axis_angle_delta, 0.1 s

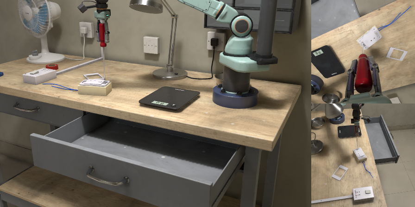R 458 -241 380, 1 -1 -100, 62 -78 2, 27. Camera 658 1141 617, -27 -90 -35, -96 29 0

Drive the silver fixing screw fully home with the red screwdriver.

position: 0.1 0.2 0.1; rotation: -0.01 0.00 1.00 39.8; gripper: 0.0
